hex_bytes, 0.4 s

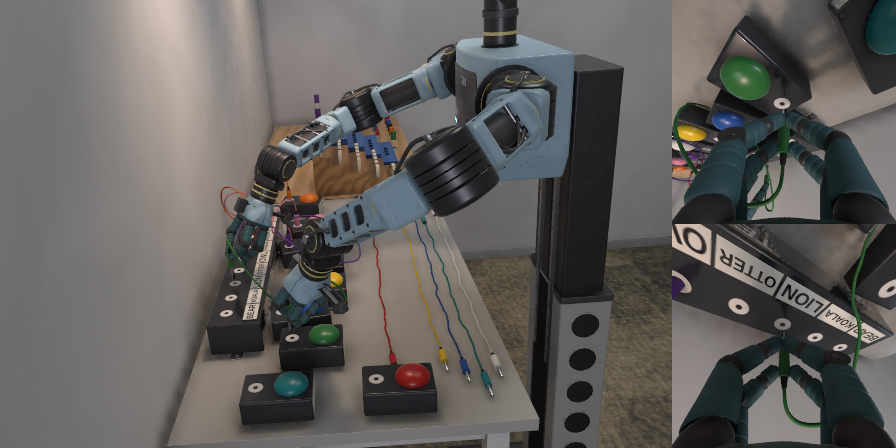R -263 566 1240, -46 85 -25, 51 3 -86, 0, tips 19 -8 130, 19 6 130, -19 13 132, -19 -13 132. L -125 591 1009, -36 85 37, -70 1 -71, 0, tips 19 7 130, 19 -6 131, -19 -13 132, -19 12 131. Base. Camera 705, -3 38 92, 100 8 0

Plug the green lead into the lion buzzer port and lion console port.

8097F67F9800800800FFB8008008008008008008008008008008008007F97F2803800800800FFF800800800800800800800800800800800800800800800
